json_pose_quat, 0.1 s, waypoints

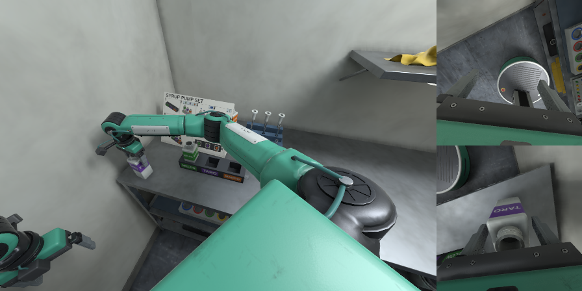R 694 -41 104, 0 0 -100, 90 44 0, 82. L 436 233 119, 0 0 -100, 0 -100 0, 110. Base. Head -40 44. Camera 119 -51 632, 55 -46 -70, -64 -77 0
{"right": {"position": [0.694, -0.041, 0.104], "rotation": [0.000, 0.531, 0.847, 0.001], "gripper": 0.082}, "left": {"position": [0.436, 0.233, 0.119], "rotation": [0.001, -1.000, 0.000, 0.001], "gripper": 0.110}, "base": [0.000, 0.000, 0.000], "head": [-0.690, 0.771]}

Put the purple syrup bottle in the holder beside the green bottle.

{"right": {"position": [0.694, -0.040, 0.106], "rotation": [0.002, 0.535, 0.845, 0.003], "gripper": 0.054}, "left": {"position": [0.437, 0.233, 0.118], "rotation": [0.001, -1.000, 0.000, 0.000]}, "base": [0.001, 0.000, 0.001], "head": [-0.686, 0.772]}
